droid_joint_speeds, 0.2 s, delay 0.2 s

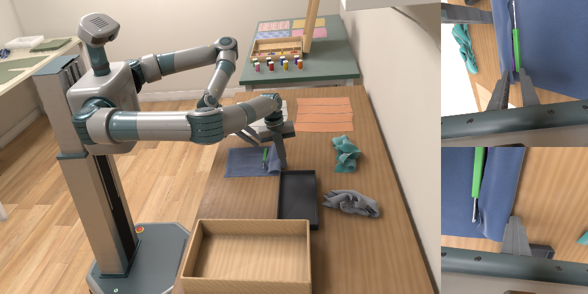R joints 95 20 -105 83 89 -74 -27, 707 -79 20, 14 -1 -99, 99 1 14, 0. L joints 95 22 -113 129 35 -86 26, 607 52 48, 72 -5 -69, -69 -1 -72, 20. Torso joints 604. Base. Camera 711 -1421 895, -15 85 -50, 99 10 -13

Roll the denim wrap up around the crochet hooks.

[0.00, 0.00, 0.00, 0.00, 0.00, 0.00, 0.00, 1.00, 0.05, 0.00, 0.07, -0.12, 0.32, 0.09, -0.18, 0.84, 0.000, 0.000, 0.000, 0.00]
